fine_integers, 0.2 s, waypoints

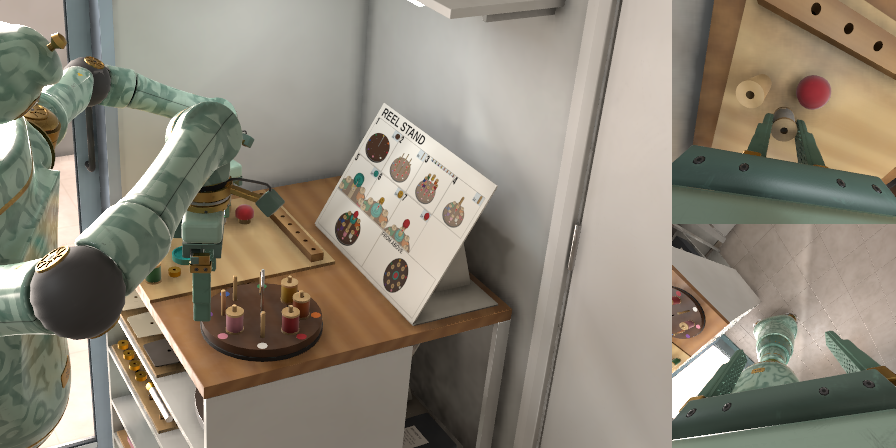R 375 -168 366, 0 0 -100, 0 -100 0, 110. L 350 666 41, 1 0 -100, 57 -82 0, 31. Base. Camera 453 -1327 1086, 6 88 -47, 100 -5 5
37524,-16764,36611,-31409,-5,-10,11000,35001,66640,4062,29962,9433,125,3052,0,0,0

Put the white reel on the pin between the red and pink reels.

37542,-16772,36605,-31409,-5,-6,11000,35101,66442,6008,29971,9451,141,2054,10,-23,5
